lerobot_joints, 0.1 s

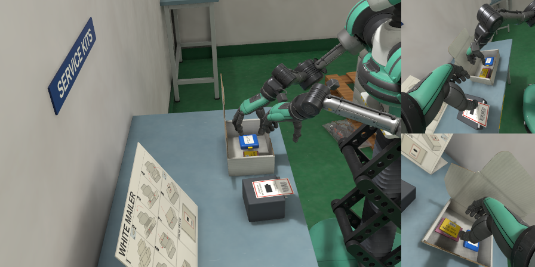R joints 47 8 -54 103 10 -99 56, 485 43 987, 3 1 -100, 100 -1 3, 48, tips 15 15 125, 21 78 126, 4 78 125, -12 79 122, -27 82 110. L joints 64 87 -55 122 113 -55 -16, 401 224 1097, -4 -20 -98, -67 74 -13, 62, tips 15 -8 125, 21 -85 126, 4 -86 125, -13 -86 122, -28 -89 109. Torso joints 318. Base. Camera 594 1316 1830, 4 -83 -55, -100 0 -7
{"right_j1.pos": 47.2, "right_j2.pos": 8.3, "right_j3.pos": -53.8, "right_j4.pos": 102.8, "right_j5.pos": 9.5, "right_j6.pos": -99.2, "right_j7.pos": 56.1, "right_grip.pos": 50, "right_thumb_x.pos": 15.2, "right_thumb_y.pos": 14.8, "right_thumb_z.pos": 124.8, "right_index_x.pos": 21.0, "right_index_y.pos": 77.6, "right_index_z.pos": 125.7, "right_middle_x.pos": 4.0, "right_middle_y.pos": 78.3, "right_middle_z.pos": 125.3, "right_ring_x.pos": -12.5, "right_ring_y.pos": 78.5, "right_ring_z.pos": 121.5, "right_little_x.pos": -27.3, "right_little_y.pos": 81.8, "right_little_z.pos": 109.6, "left_j1.pos": 64.3, "left_j2.pos": 87.3, "left_j3.pos": -54.9, "left_j4.pos": 122.4, "left_j5.pos": 112.8, "left_j6.pos": -55.2, "left_j7.pos": -15.9, "left_grip.pos": 65, "left_thumb_x.pos": 14.6, "left_thumb_y.pos": -8.3, "left_thumb_z.pos": 124.6, "left_index_x.pos": 21.1, "left_index_y.pos": -85.4, "left_index_z.pos": 125.6, "left_middle_x.pos": 3.9, "left_middle_y.pos": -85.6, "left_middle_z.pos": 125.2, "left_ring_x.pos": -12.9, "left_ring_y.pos": -85.8, "left_ring_z.pos": 122.0, "left_little_x.pos": -27.8, "left_little_y.pos": -88.7, "left_little_z.pos": 109.1, "t1.pos": 317.8, "forward.pos": 0.0, "left.pos": 0.0, "turn_left.pos": 0.0}

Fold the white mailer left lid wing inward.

{"right_j1.pos": 56.3, "right_j2.pos": 11.7, "right_j3.pos": -55.2, "right_j4.pos": 106.2, "right_j5.pos": 18.8, "right_j6.pos": -103.5, "right_j7.pos": 58.7, "right_grip.pos": 40, "right_thumb_x.pos": 15.2, "right_thumb_y.pos": 19.4, "right_thumb_z.pos": 124.8, "right_index_x.pos": 21.0, "right_index_y.pos": 72.5, "right_index_z.pos": 125.6, "right_middle_x.pos": 3.9, "right_middle_y.pos": 73.8, "right_middle_z.pos": 125.3, "right_ring_x.pos": -12.5, "right_ring_y.pos": 74.0, "right_ring_z.pos": 121.5, "right_little_x.pos": -27.3, "right_little_y.pos": 78.9, "right_little_z.pos": 109.6, "left_j1.pos": 61.2, "left_j2.pos": 80.2, "left_j3.pos": -56.9, "left_j4.pos": 111.2, "left_j5.pos": 117.7, "left_j6.pos": -53.7, "left_j7.pos": -34.5, "left_grip.pos": 73, "left_thumb_x.pos": 14.6, "left_thumb_y.pos": -4.0, "left_thumb_z.pos": 124.6, "left_index_x.pos": 21.0, "left_index_y.pos": -89.5, "left_index_z.pos": 125.5, "left_middle_x.pos": 3.9, "left_middle_y.pos": -89.7, "left_middle_z.pos": 125.2, "left_ring_x.pos": -12.9, "left_ring_y.pos": -89.9, "left_ring_z.pos": 122.0, "left_little_x.pos": -27.2, "left_little_y.pos": -89.2, "left_little_z.pos": 109.1, "t1.pos": 317.7, "forward.pos": 0.1, "left.pos": 0.0, "turn_left.pos": 0.0}
